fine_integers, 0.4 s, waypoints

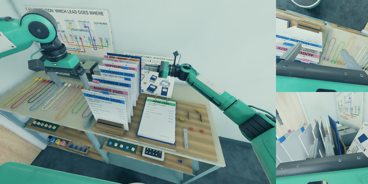R 701 52 320, 9 100 0, 99 -9 -8, 16. L 435 324 379, 0 0 -100, 0 100 0, 110. Base. Camera 136 14 679, 70 11 -70, 16 -99 0
70132,5235,32013,-13068,-10994,-12178,1594,43492,32403,37892,6,-31396,18,11000,0,0,0

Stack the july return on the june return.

70281,7607,32412,-12744,-11635,-12734,1594,43515,32435,37876,6,-31391,12,11000,10,-9,-1
